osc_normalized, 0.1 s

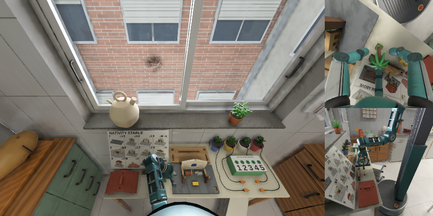R 362 137 78, 0 0 -100, -45 90 0, 57, tips 0 -36 152, 32 18 153, -32 19 153. Base. Head 25 43. Camera 105 35 949, 66 31 -68, 42 -91 0

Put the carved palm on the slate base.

[0.000, 0.000, -0.045, 0.000, 0.000, 0.000, 0.35, 0.000, 0.010, 0.000, -0.007, -0.004, 0.000, 0.013, -0.007, 0.000, 0.000, 0.000, 0.000, 0.000, 0.000]
